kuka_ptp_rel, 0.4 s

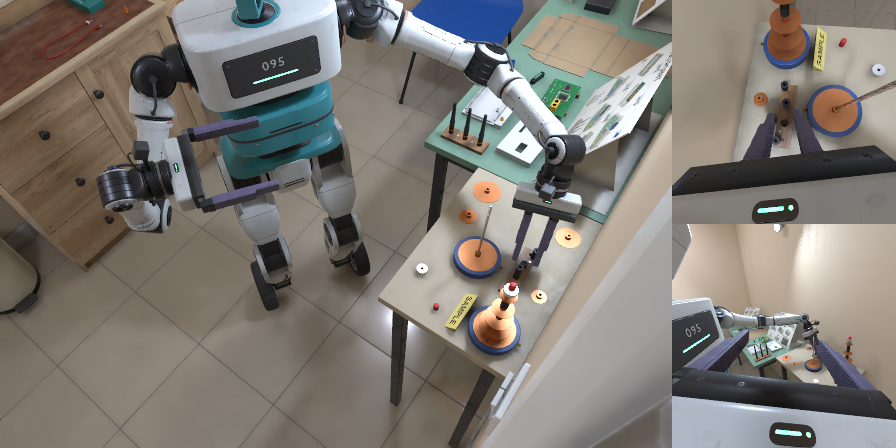R joints 29 23 9 123 -69 88 -13, 367 -91 396, 3 100 -7, 97 -5 -24, 128. L joints 52 53 -46 65 -95 71 -43, 601 401 56, 33 -32 -88, -69 -73 1, 35. Torso joints 392. Base. Camera 1034 -142 1074, -56 14 -82, 36 93 -8

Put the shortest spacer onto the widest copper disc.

L: PTP_REL {A1 -1.69, A2 -1.32, A3 -0.36, A4 -2.47, A5 0.04, A6 -2.46, A7 -2.15}
